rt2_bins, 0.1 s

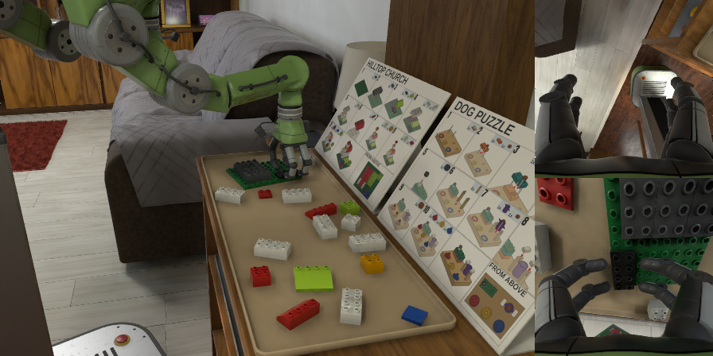R 553 -128 18, 0 0 -100, 16 99 0, 40, tips 19 -28 130, 18 28 131, -18 28 131, -18 -28 131. L 393 321 189, 0 0 -100, 0 -100 0, 126, tips 18 74 147, 18 -74 147, -18 -74 147, -18 74 147. Base. Camera -147 -1058 523, 52 75 -41, 83 -56 0

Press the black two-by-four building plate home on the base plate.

0 129 135 131 135 128 130 175 128 128 128 128 128 128 128 128 128 128 128 128 128 128 128 128 128 128 0 128 128 128 128 128 128 128 128 128 128 128 128 128 128 128
